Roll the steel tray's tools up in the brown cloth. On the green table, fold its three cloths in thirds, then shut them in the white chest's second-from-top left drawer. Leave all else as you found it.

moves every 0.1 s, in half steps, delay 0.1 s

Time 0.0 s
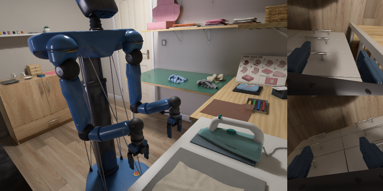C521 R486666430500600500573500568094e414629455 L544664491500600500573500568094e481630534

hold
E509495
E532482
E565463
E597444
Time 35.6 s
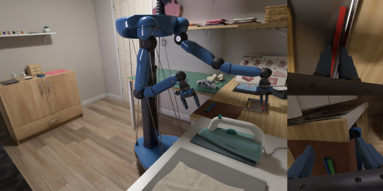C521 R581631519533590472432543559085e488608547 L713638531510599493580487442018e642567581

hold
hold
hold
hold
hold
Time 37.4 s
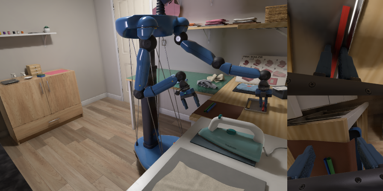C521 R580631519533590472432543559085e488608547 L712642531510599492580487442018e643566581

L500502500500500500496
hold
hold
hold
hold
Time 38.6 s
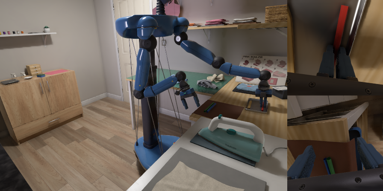C521 R581631519533590472432543559085e488608547 L712642531510599493580487442011e643566581

L498474502
L494474503
L482474502
L468476501
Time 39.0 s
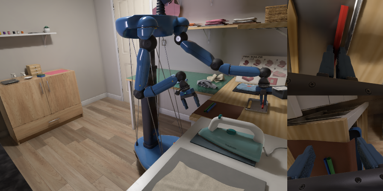C521 R581631519533590472432543559085e488608547 L711636532510599493580487442011e639572583

L460478500
L452480503
L438486504
L424492506500502500500
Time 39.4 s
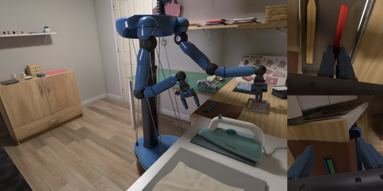C521 R581631519533590472432543559085e488608547 L700632532511599492580487442011e631582586

L412498507
L408500508500502498500
L406502508500504500500
L406502508500504500500
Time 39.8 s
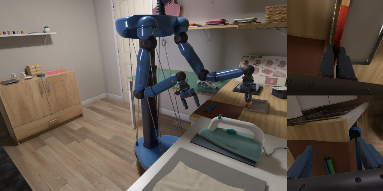C521 R581631519533590472432543559085e488608547 L682632534512599492579486441011e620592590

L406502508498502500500
L406502508498502500500
L406502508500504500500
L406500508
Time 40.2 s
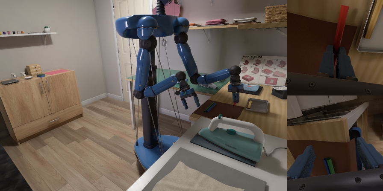C521 R581631519533590472432543559085e488608547 L659632536512599491577485439011e603602598

L408500508500502500500
L408502506500504500500
L410504507
L416506507500502502500
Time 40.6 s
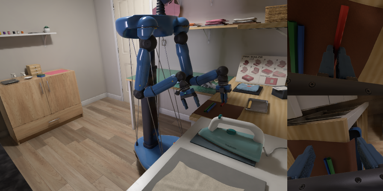C521 R581631519533590472432543559085e488608547 L639632538513599490576484437011e592607605

L426510506500502504500
L434514507503502506500
L442516506505502506500
L450518505505502506500
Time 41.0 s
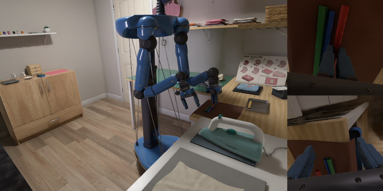C521 R581631519533590472432543559085e488608547 L624635539510599492576487436011e587608610

L470518503505500506500
L490516501503500506500
L498514500502500504500
L500512502502500504500
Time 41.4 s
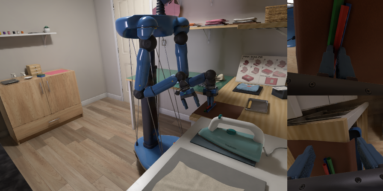C521 R581631519533590472432543559085e488608547 L620638539506600494576491435011e586609611

L500508500
L500502500
hold
hold
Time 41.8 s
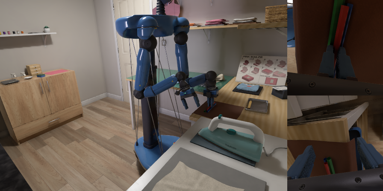C521 R581631519533590472432543559085e488608547 L620640539505600495576493435011e586609611

L500500500500500500509
hold
hold
hold
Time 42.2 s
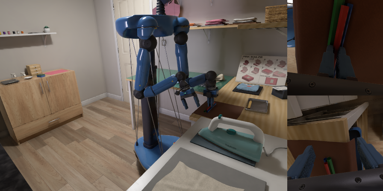C521 R581631519533590472432543559085e488608547 L620640540505600495576493435018e586609611

hold
hold
hold
L506486499497500494500
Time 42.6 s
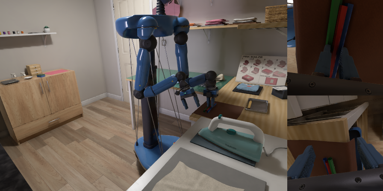C521 R581631519533590472432543559085e488608547 L620640539505600495576493435020e586609611

L514472501493500491500
L526472503493500493500
L541478506496500496500
L553482505498498496500
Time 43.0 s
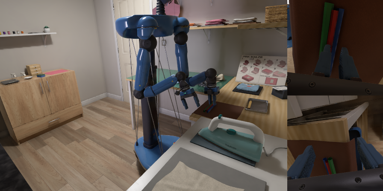C521 R580631519533590472432543559085e488608547 L624635540510599491575487436020e586609611

L561486504
L569492505500498500500
L577498504502498504500
L583500503505496506500
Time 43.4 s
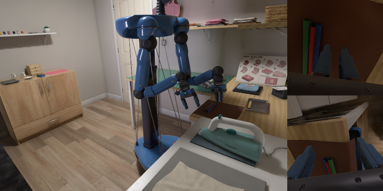C521 R581631519533590472432543559085e488608547 L638633541510599491576486437020e591607608

L587500503507496505500
L587500503507498505500
L585500503505498506503
L585500503505496506500
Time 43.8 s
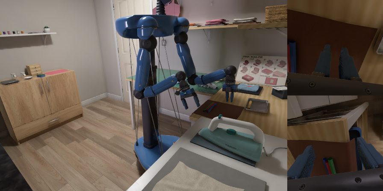C521 R581631519533590472432543559085e488608547 L660633542505600496578494438020e605602598

L587500503505496506500
L587500501505496506500
L585502501505496506500
L581502502505496506500
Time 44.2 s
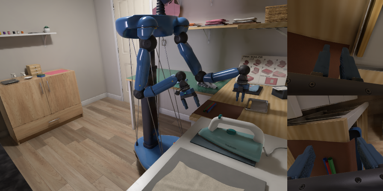C521 R581631519533590472432543559085e488608547 L679633542500600500580500441023e619593592

L573504502505498506500
L557508502
L541514504
L530518503
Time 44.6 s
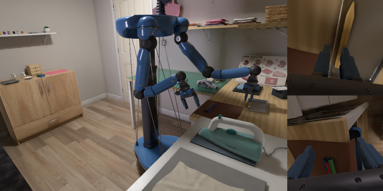C521 R581631519533590472432543559085e488608547 L692636543497600502581504441023e630585589

L524518501
L514510501
L504502500
hold
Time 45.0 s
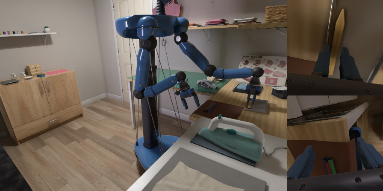C521 R581631519533590472432543559085e488608547 L695638543497600502581504441023e632583588

hold
L502504498
L504508496
L504510496
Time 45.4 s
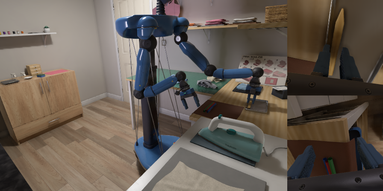C521 R581631519533590472432543559085e488608547 L696639542497600502581503441023e632582588

L502510498
L500510500
L500514500
L500518500
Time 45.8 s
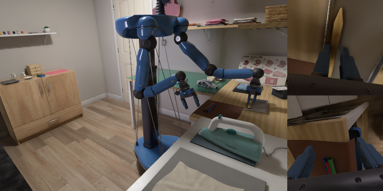C521 R580631519533590472432543559085e488608547 L696640542497600502581503441023e633582587

R502500500 L500522500
L502514500
hold
hold
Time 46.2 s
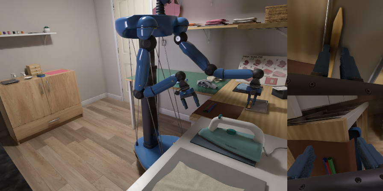C521 R580631520533590472432543559085e488608547 L696641542497600502581503441024e633581587

hold
L500506500
L500500500
L500498502
L498498502
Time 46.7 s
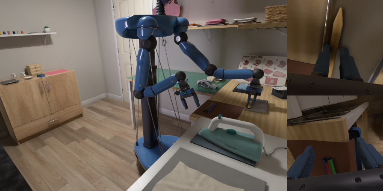C521 R580631519533590472432543559085e488608547 L696641542497600502581504441023e633582587

hold
L498500502
L498502502
L498506500
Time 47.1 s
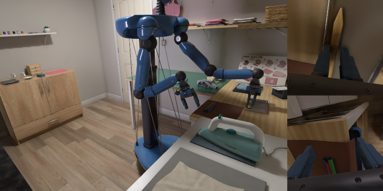C521 R580631519533590472432543559085e488608547 L696641543497600502581503441023e632583588

L500508500
L498510500
hold
hold
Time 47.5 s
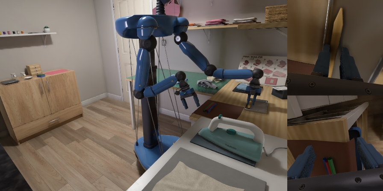C521 R580631520533590472432543559085e488608547 L696641543498600502581503441023e632582588

L498504500
L500498500
L504496498
L506496495
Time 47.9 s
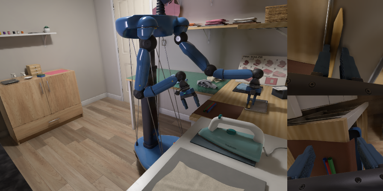C521 R580631519533590472432543559085e488608547 L696641543497600502581503441023e632583588

L504498496
L502500498
L500504500
hold
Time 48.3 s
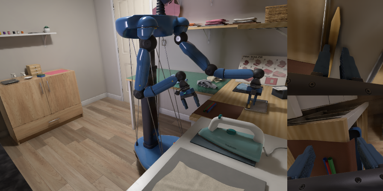C521 R580631519533590472432543559085e488608547 L696641542497600502581503441023e633581587

L502502500
L506502497
L508502495
L508504495
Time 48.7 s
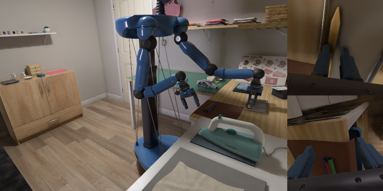C521 R580631519533590472432543559085e488608547 L697641541497600502581503441024e634581587

L506502495
L508502495
L508504495
L506502495
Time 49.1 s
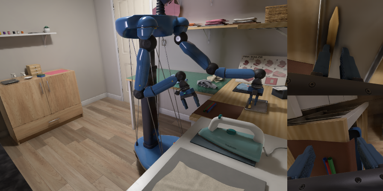C521 R580631519533590472432543559085e488608547 L698641541497600502581503441024e635579586

L504498498
L502494498
L502492500
L500496500
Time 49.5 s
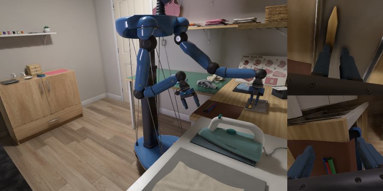C521 R581631519533590472432543559085e488608547 L699640540497600502581503441023e636578585

hold
hold
L489500507498498496500
L479500514495498494500
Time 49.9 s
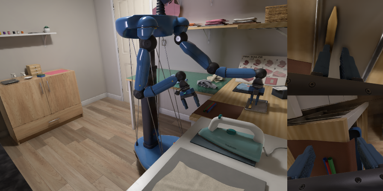C521 R580631519533590472432543559085e488608547 L699640540497600502581503441023e636578585

L483504512498500496500
L494504505
L498506502
L500508500
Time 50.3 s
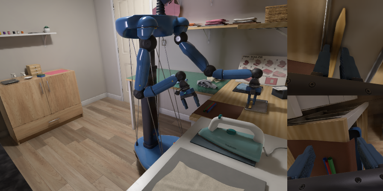C521 R580631520533590472432543559085e488608547 L696640542500600500581500442023e631584588

L500510500
L500508500
hold
L500500500
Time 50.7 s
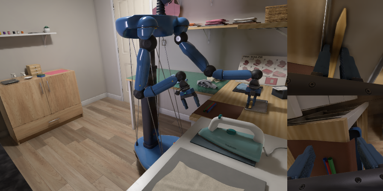C521 R581631519533590472432543559085e488608547 L696643542500600500581500442023e631584588

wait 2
L500500500500500500496
hold
L500498500500500500496
hold
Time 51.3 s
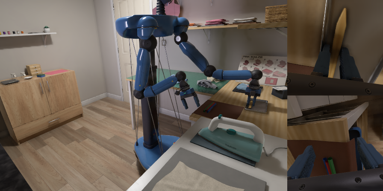C521 R581631519533590472432543559085e488608547 L696643542500600500581500442020e631584588

L498500500500500500496
hold
L500500500500500500496
hold
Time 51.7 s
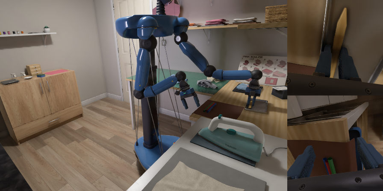C521 R580631519533590472432543559085e488608547 L696643542500600500581500442016e631584588

L500498500500500500496
hold
L500500500500500500496
L500500500500500500505
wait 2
L500488502
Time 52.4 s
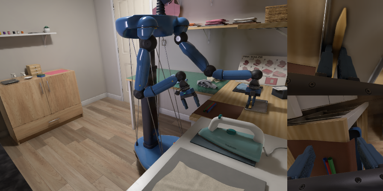C521 R581631519533590472432543559085e488608547 L696643542500600500581500442015e631584588

L500478502
L500474500
L496474500
L484472500
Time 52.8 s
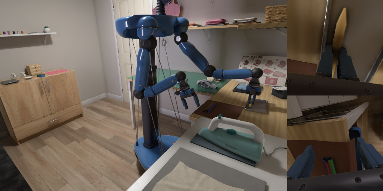C521 R581631519533590472432543559085e488608547 L696639542500600500581500442015e631584588

L468474501
L458478502
L452482501
L439488498498502498500
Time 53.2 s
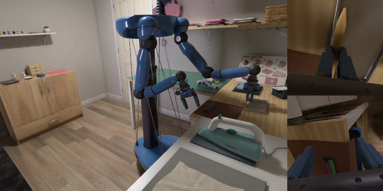C521 R581631519533590472432543559085e488608547 L690633542500600500581500442015e627587590

L429494497498504496500
L419498496498504496500
L415498495496502496500
L413500495496502496500
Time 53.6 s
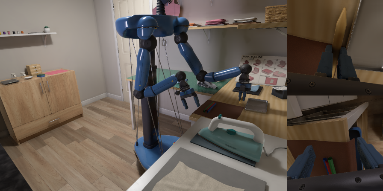C521 R581631519533590472432543559085e488608547 L673631541503600498580496440015e612598595

L415502495495504494500
L415502495495504494500
L413500495496504496500
L413500495496504496500
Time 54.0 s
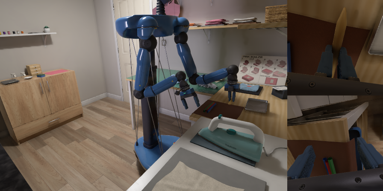C521 R580631519533590472432543559085e488608547 L656632540507600494578491439015e602603599

L415502495496504496500
L417502495498502496500
L421504496498502496500
L430508499
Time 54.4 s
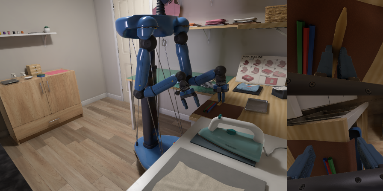C521 R580631519533590472432543559085e488608547 L637632539511599491576486437015e592607606

L438512502500502502500
L442516506502502504500
L450516507505502506500
L470516503505500506500
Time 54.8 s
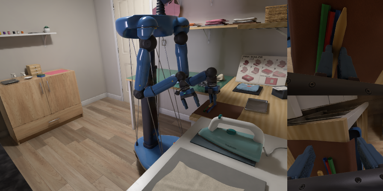C521 R580631519533590472432543559085e488608547 L623634540511599491575486436015e586609611

L488516501505500506500
L498516500503500506500
L500514502503500506500
L500508502
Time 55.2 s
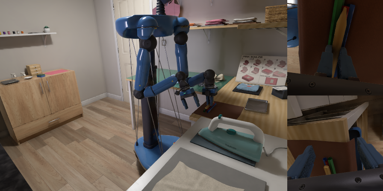C521 R580631519533590472432543559085e488608547 L618638540507600494576491435015e585609612

hold
hold
L500500500
L500502500500500500511
hold
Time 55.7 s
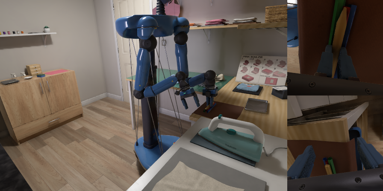C521 R580631519533590472432543559085e488608547 L619639541505600495576493435015e585609612

hold
hold
hold
hold
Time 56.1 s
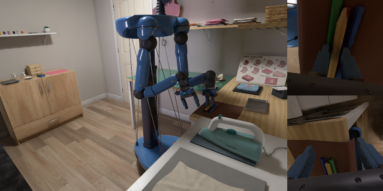C521 R580631519533590472432543559085e488608547 L619639541505600495576493435026e585609612

hold
L502490500498500496500
L502482498495500494500
L502480498495500492500
